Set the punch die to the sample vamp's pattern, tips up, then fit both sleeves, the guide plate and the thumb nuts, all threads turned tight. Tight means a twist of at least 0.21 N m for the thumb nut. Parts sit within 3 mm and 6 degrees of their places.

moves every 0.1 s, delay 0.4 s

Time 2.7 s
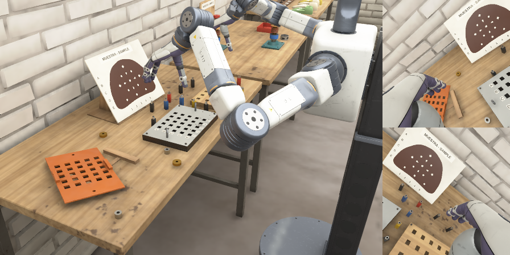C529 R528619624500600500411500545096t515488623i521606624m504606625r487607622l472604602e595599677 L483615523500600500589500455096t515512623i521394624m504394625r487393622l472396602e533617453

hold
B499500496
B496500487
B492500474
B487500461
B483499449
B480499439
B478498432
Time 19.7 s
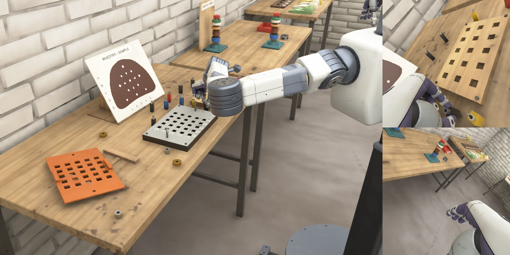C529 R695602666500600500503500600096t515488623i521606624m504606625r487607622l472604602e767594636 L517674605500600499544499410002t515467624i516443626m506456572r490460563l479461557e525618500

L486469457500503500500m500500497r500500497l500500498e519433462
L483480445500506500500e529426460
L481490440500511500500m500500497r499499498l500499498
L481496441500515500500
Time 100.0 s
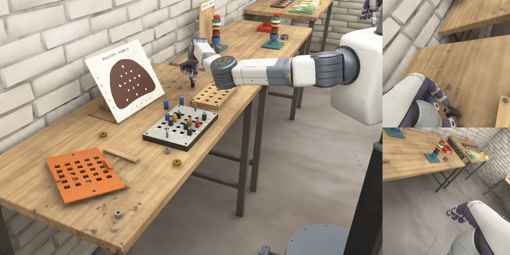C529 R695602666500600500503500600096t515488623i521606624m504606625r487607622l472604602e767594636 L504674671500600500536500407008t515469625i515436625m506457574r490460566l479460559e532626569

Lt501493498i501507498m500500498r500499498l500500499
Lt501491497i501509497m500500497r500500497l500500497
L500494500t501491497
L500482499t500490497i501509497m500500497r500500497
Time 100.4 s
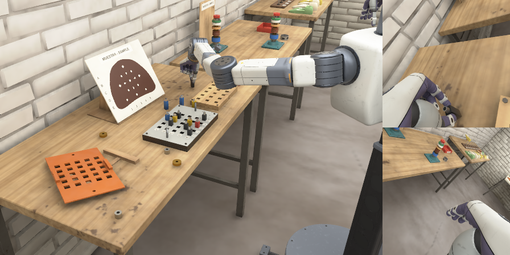C529 R695602666500600500503500600096t515488623i521606624m504606625r487607622l472604602e767594636 L504674671500600500536500407002t515465625i516439626m506456574r490460566l479460559e532626569

L500467494500498500500m500500497r500500497l501500498
L500456484500495500500m500500497l501499498
L500456468500492500500t501490497m500500497r500500497l501499498
L499465451500489500500m500500497l500500498
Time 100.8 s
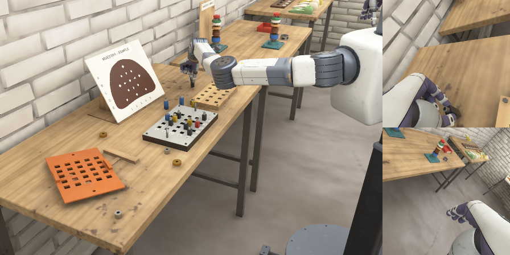C529 R695602666500600500503500600096t515488623i521606624m504606625r487607622l472604602e767594636 L504674671501600500536500407001t515464625i516440625m507456572r490460563l479460557e532626569

L499479439500487500500m500500497r500499497l500500498e479492440
L499490432500486500500e482492434
L499497430500485499500m500500497l500499498
L500501430499485499500
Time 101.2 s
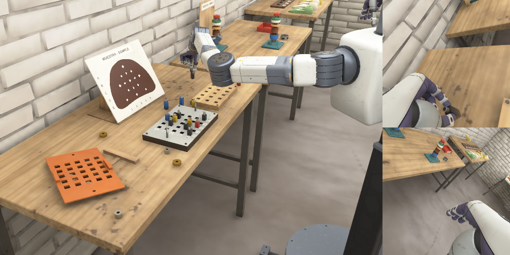C529 R695603666500600500503500600096t515488623i521606624m504606625r487607622l472604602e767594636 L504660666500600500541500409001t515464625i516440625m507456568r490460560l479460555e528621562

L499501431499484499500m500499498r499499499
L499501431499484500500
L499501430500484500500
L500501430500484500500m500500499r500499499l500499499
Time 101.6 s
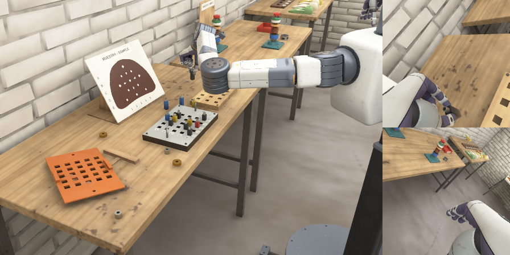C529 R695602666500600500503500600096t515488623i521606624m504606625r487607622l472604602e767594636 L504654641500600501557501418001t515464624i516440625m507456565r491459557l479460552e521618538

L500500431499485499500
L499501432499486499500
L499505438499488499500
L499509444499490499500
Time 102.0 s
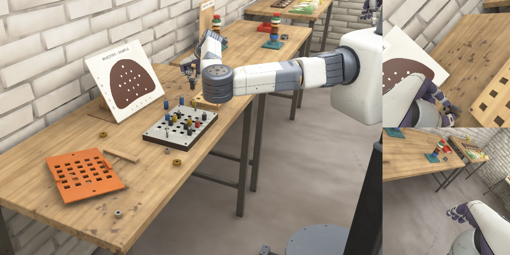C529 R695603666500600500503500600096t515488623i521606624m504606625r487607622l472604602e767594636 L504654615499600501573501432002t515464624i516440625m507455563r490458557l479459552e521614514

L500515455499492500500e520486464
L500520467500494500500e516490475
L500523480
L499522489499498499500
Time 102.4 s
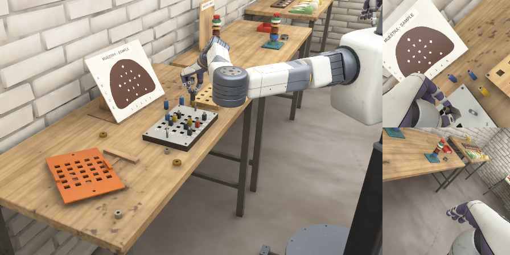C529 R695602666500600500503500600096t515488623i521606624m504606625r487607622l472604602e767594636 L504655589500600501585501447001t515464624i516440625m507455563r490458556l478458551e529606492

L500516497
L500509500
hold
hold
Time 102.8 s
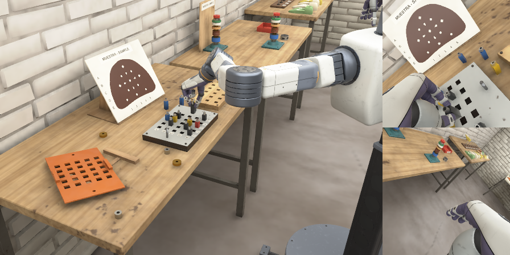C529 R695602665500600500503500600096t515488623i521606624m504606625r487607622l472604602e767594636 L504661575500600500589500454001t515464624i516440625m507455563r490458556l478458551e535601481

hold
L501501500501498502500
L502503500502497504500
L503505499502497503500
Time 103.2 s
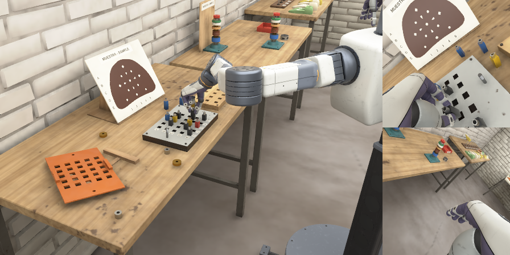C529 R695602666500600500503500600096t515488623i521606624m504606625r487607622l472604602e767594636 L504666574501600500589499455001t515464624i516440625m507455563r490458556l478458551e535601481

L501505499
L500506500
L500506500
L500508500
L500508500
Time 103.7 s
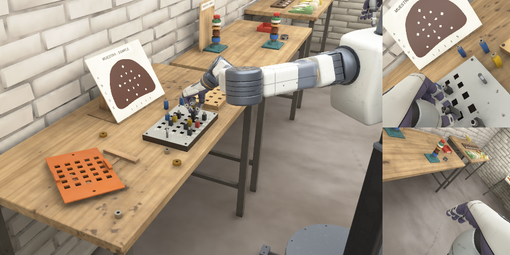C529 R695602666500600500503500600096t515488623i521606624m504606625r487607622l472604602e767594636 L504667574497600501591503458001t515464624i516440625m507455563r490458556l478458551e535601481

L500509500
L500508500
hold
hold
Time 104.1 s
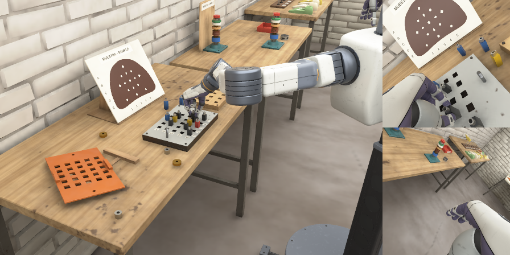C529 R695602666500600500503500600096t515488623i521606624m504606625r487607622l472604602e767594636 L504669574497600502591503458001t515464624i516440625m507455563r490458556l478458551e535601481

hold
Lt502493498i501507498r500499500
L500499500t500497499i500502499r500499500
Lt500501500i500499500r500501500
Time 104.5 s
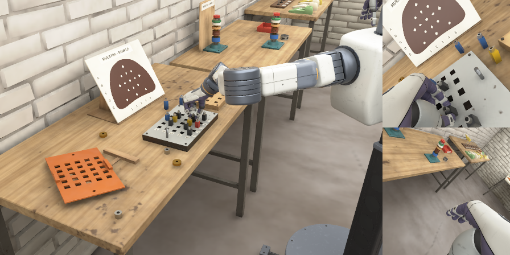C529 R695602666500600500503500600096t515488623i521606624m504606625r487607622l472604602e767594636 L504672574497600502591503458001t515464624i516440625m507455563r490458556l478458551e534602482

Lt500503500i500497500r500501500
Lt500505500i500495500
Lt500508500i499493500m500501505r500501504l500502504
Lt500506500i499497500m500501504l500501503
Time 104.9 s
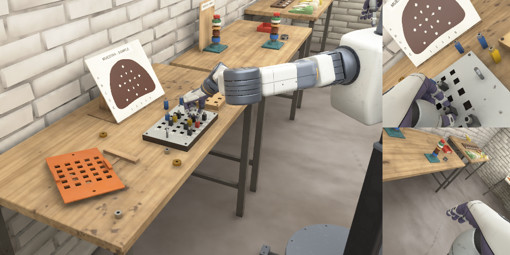C529 R695602666500600500503500600096t515488623i521606624m504606625r487607622l472604602e767594636 L504672574497600502591503458002t515465625i515439625m507455563r490457556l478458551e534602482

Lm500500506r500501507l501502506
L500493500i500501500m500500504l500501503
L500481500r500501504l500500503
L500472507500507500500m499500502r500500502l500500502
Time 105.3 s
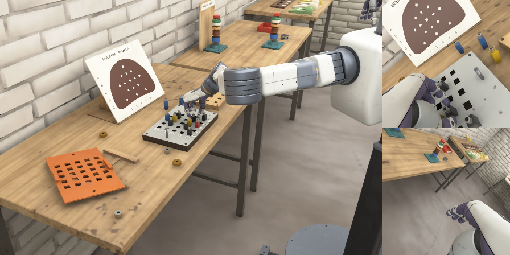C529 R695602666500600500503500600096t515488623i521606624m504606625r487607622l472604602e767594636 L504672574497600502591503458011t515471625i515433625m507456565r490459558l478459552e534602482

L500473520500520500500m499500502r500500502
L501481530500531500500r500500502
L500490534499537499500m500500502l500500501
L500496532499539499500m500500502
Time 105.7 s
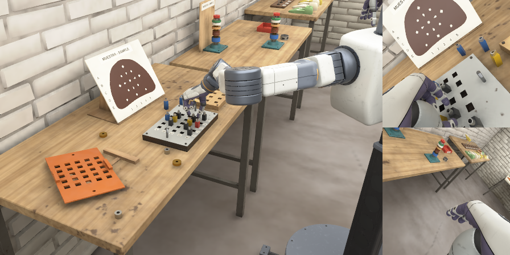C529 R695602666500600500503500600096t515488623i521606624m504606625r487607622l472604602e767594636 L504668574497600502591503458013t515473625i515433625m507456570r490460564l478460557e535601481

L500499531500540500500m500500502
L501499529500540500500m500500502l501501501
L501500528500540500500m500500502
L501501528499539500500
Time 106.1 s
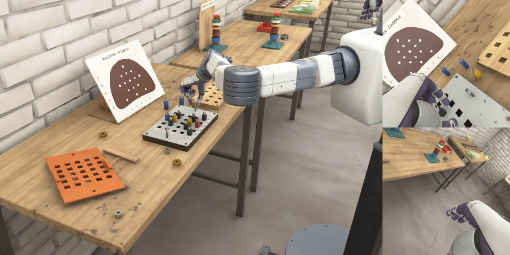C529 R695602666500600500503500600096t515488623i521606624m504606625r487607622l472604602e767594636 L505661585499600501567502426013t515473625i515433625m506457571r490460566l478460558e534602483

L500502530499539500500
L501504532499539501500
L501507533500538501500
L501510528500531501500e490514543
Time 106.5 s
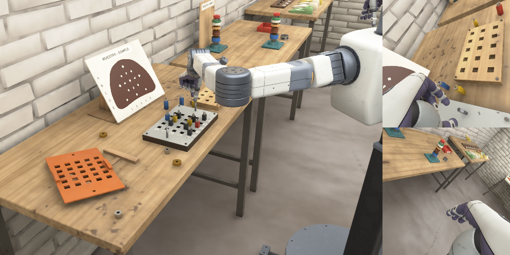C529 R695602665500600500503500600096t515488623i521606624m504606625r487607622l472604602e767594636 L505661596500600501521501402013t515473625i515433625m506457574r490460566l479461559e529606491

L501514519500522500500
L500513510500512500500
L500508503500505500500
hold
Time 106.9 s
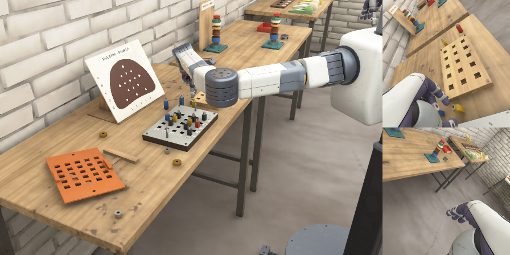C529 R695602666500600500503500600096t515488623i521606624m504606625r487607622l472604602e767594636 L505663608500600500471500404013t515473625i515433625m506457574r490460566l479461560e523614507

hold
hold
L501507500
L501514501499500501500
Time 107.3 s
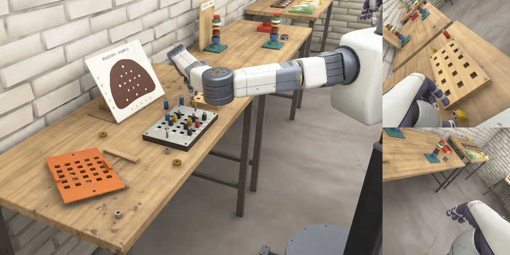C529 R695602666500600500503500600096t515488623i521606624m504606625r487607622l472604602e767594636 L505667612500600500456500410013t515473625i515433625m506457574r490460566l479461560e521617516

L500518500
L500516500
L500512500
L500507501
hold
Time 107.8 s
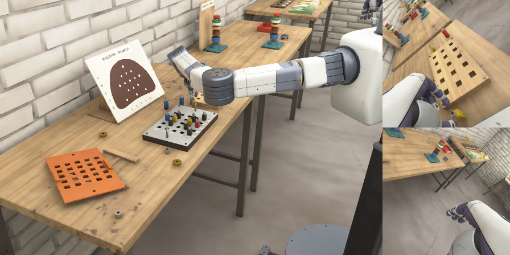C529 R695602666500600500503500600096t515488623i521606624m504606625r487607622l472604602e767594636 L505669612500600500456500410013t515473625i515433625m506457574r490460566l479461560e521617516

L500501500
hold
hold
hold
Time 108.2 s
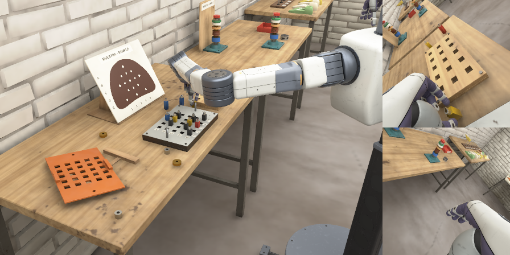C529 R695602666500600500503500600096t515488623i521606624m504606625r487607622l472604602e767594636 L505674612499600499456499410013t515473625i515433625m506457574r490460566l479461560e521618517

Lt500494500i500505500
hold
Li500505500
Lt501495500i501505500
Lt500495500i500505500
Lt500495500i500505500
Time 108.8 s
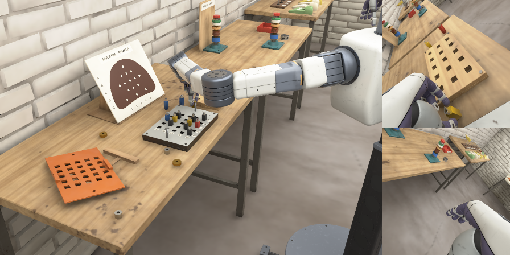C529 R695602666500600500503500600096t515488623i521606624m504606625r487607622l472604602e767594636 L505674612499600499456499410012t515472625i515434625m506457574r490460566l479461560e521618517

Lt500497499i500503499
Lt501493497i501507497m500500498r500500498l500500499
Lt501490496i502509496m500500497r500500497l500500497
Ll501500497
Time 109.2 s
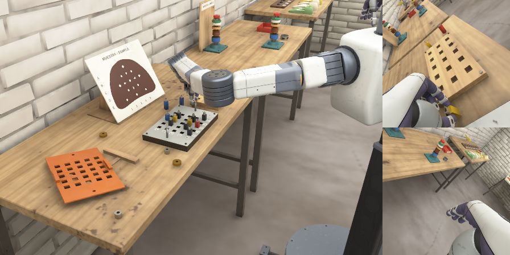C529 R695602666500600500503500600096t515488623i521606624m504606625r487607622l472604602e767594636 L505674612499600499456499410003t515466625i516439626m506457574r490460566l479461560e521618517

L500493500t501490497i501509497m500500497r500500497
L500481499m500500497r500500497l501499497
L497470491m500500497
L493464477m500500497r500500497
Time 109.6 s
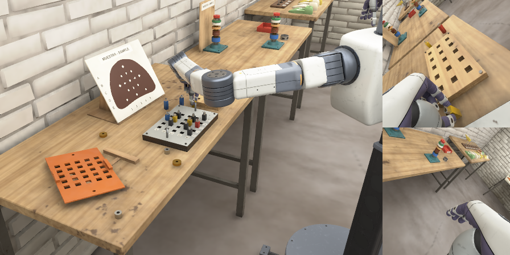C529 R695602666500600500503500600096t515488623i521606624m504606625r487607622l472604602e767594636 L505674612499600499456499410001t515465624i516441625m506457573r490460564l479461558e521618517

L487467460m500500497r499500497l500500498
L482477445500501499500
L479489437500501499500m500500497r500499498l500500498
L479496436
